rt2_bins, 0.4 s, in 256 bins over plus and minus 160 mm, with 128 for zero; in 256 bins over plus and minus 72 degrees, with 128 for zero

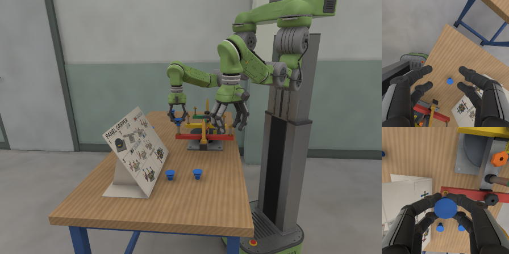R 544 -39 196, 0 1 -100, -95 32 0, 8, tips 19 -14 146, 18 10 144, -18 12 144, -18 -13 145. L 490 400 295, 0 -1 -100, 100 7 0, 51, tips 18 33 147, 18 -33 147, -18 -34 146, -18 34 147. Base. Camera 875 1092 572, -31 -89 -33, -94 34 -2

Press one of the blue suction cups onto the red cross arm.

0 128 128 132 128 128 128 171 127 112 128 128 146 130 128 145 130 128 112 129 128 128 128 128 128 128 151 128 128 128 128 128 128 128 128 128 128 128 128 128 128 128
